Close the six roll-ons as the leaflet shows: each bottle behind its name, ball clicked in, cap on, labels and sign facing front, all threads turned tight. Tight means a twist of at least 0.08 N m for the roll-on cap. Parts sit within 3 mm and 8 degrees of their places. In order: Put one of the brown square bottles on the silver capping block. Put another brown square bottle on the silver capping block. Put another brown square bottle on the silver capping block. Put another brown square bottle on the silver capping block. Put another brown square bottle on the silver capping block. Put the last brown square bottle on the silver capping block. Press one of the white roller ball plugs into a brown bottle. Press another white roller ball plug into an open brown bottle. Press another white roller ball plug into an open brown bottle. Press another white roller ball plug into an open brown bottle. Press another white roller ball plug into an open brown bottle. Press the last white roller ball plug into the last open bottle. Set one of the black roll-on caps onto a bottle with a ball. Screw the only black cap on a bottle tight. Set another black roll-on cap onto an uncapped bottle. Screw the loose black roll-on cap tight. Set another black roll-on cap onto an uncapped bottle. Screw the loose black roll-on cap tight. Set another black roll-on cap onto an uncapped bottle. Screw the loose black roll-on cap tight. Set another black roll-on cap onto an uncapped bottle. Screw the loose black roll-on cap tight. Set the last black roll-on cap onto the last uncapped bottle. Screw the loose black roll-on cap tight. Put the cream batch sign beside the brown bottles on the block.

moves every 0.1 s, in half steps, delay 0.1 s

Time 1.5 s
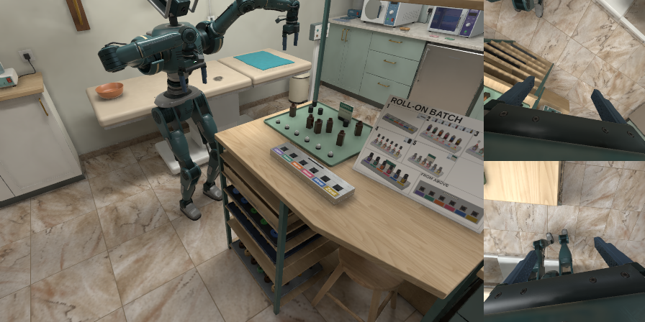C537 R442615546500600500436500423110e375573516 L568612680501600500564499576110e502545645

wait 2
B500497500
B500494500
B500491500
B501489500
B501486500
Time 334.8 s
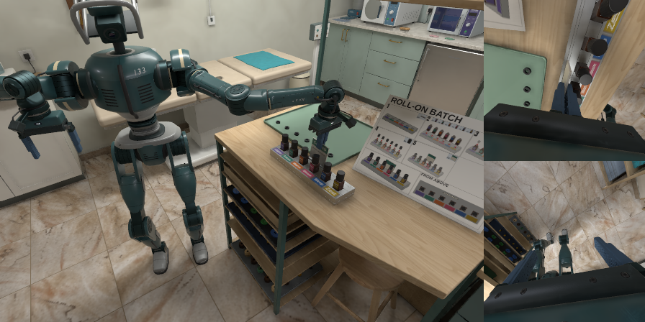C537 R355615421500600500403500476110e283573437 L565643458496600507415500448003e494596466

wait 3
L498500501
L497500503
L499504503
L500506500
L502506499
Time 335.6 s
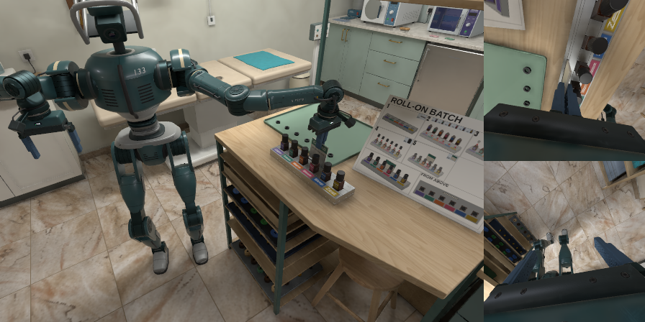C537 R355615421500600500403500476110e283573437 L565643458496600507415500448003e494597465

L502506499
L500506500
L500508500
L500512500
L500500500
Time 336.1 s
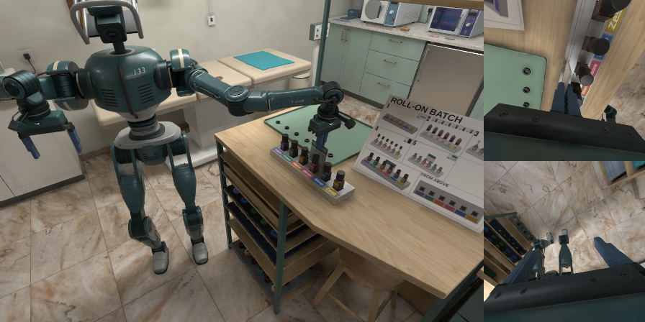C537 R355615421500600500403500476110e283573437 L565645458496600506415500448003e494597466

hold
hold
hold
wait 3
L502500499
L503498497
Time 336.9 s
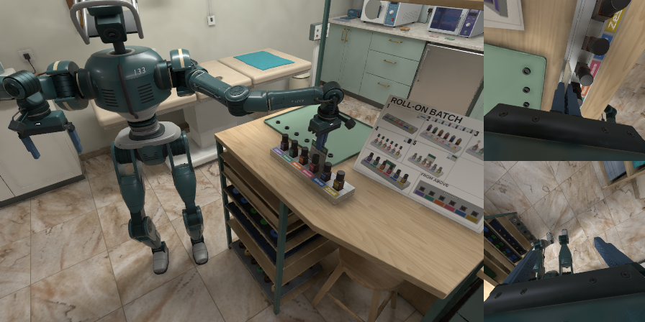C537 R355615421500600500403500476110e283573437 L565645458496600507415500448003e494597466

L501502497
L500504500
L500508500
L500512500500500500500
L502502499
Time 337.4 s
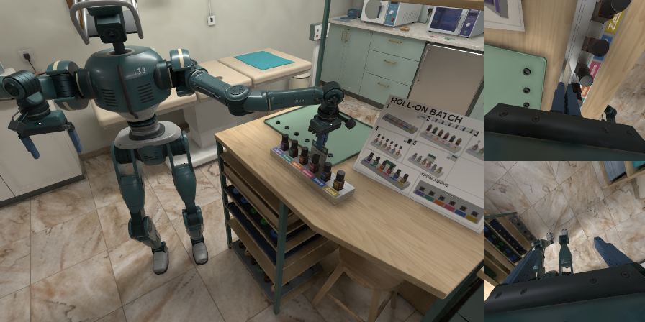C537 R355615421500600500403500476110e283573437 L566645458496600506415500448003e494597466

L501502497
L501502497
hold
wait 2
L499496498
L498490501
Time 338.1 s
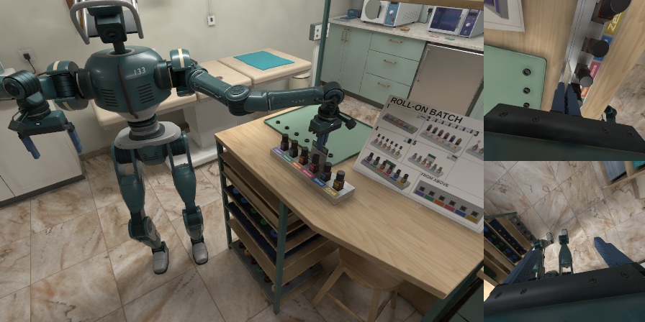C537 R355615421500600500403500476110e283573437 L566645458496600506415500448003e494597466

L498490501
L498494501
L500498500
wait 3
L498502501
hold
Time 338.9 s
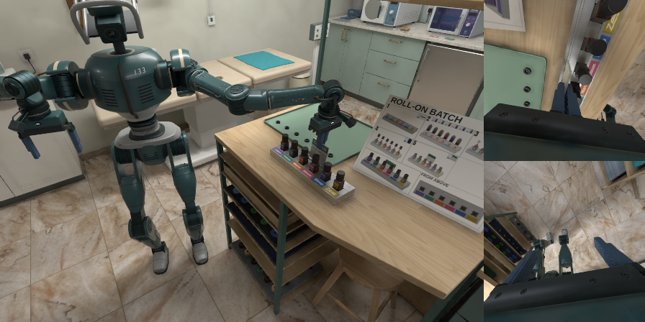C537 R355615421500600500403500476110e283573437 L565643458496600506415500448003e494596466

L500504500
L500506500
L500508500
L502506499
L502506499
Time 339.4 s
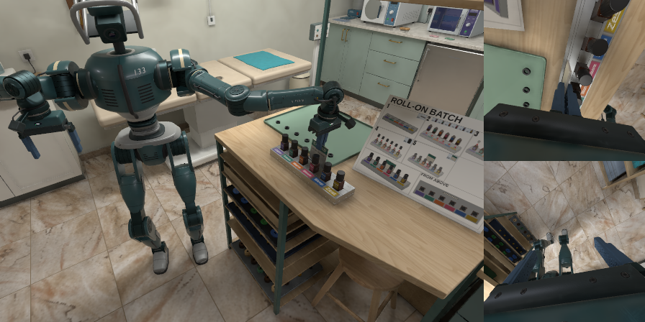C537 R355615421500600500403500476110e283573437 L565644458496600506415500448003e494597465

L500508500
L500512500
L500500500
hold
hold
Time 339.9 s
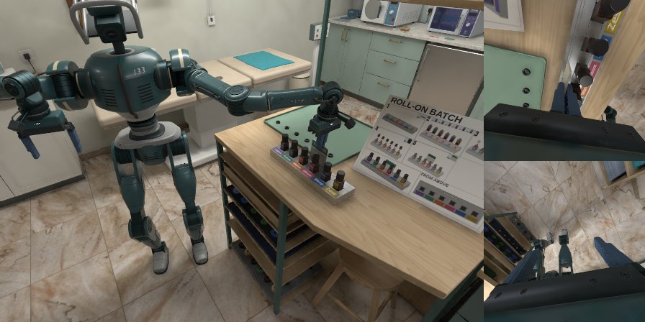C537 R355615421500600500403500476110e283573437 L565645458496600506415500448003e494597466

hold
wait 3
L501498497
L501500497
L502502499
L500506500
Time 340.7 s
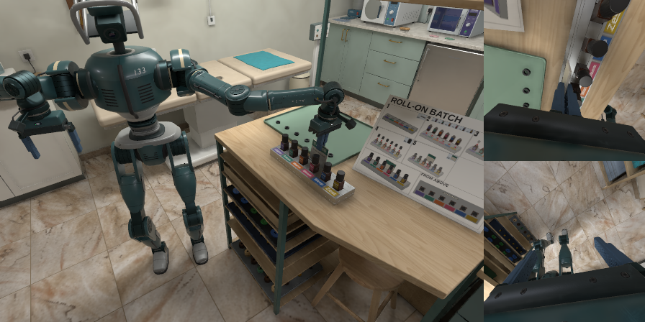C537 R355615421500600500403500476110e283573437 L566645458496600507415500448003e494597466

L500508500
L500512500
L502500499
hold
hold
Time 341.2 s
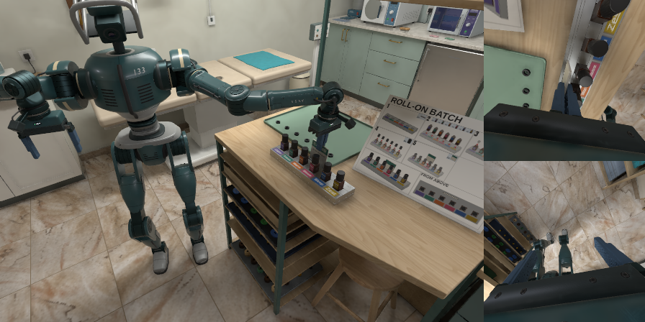C537 R355615421500600500403500476110e283573437 L566645458496600506415500448003e494597466

hold
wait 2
L497494503
L495488504
L494488502
hold
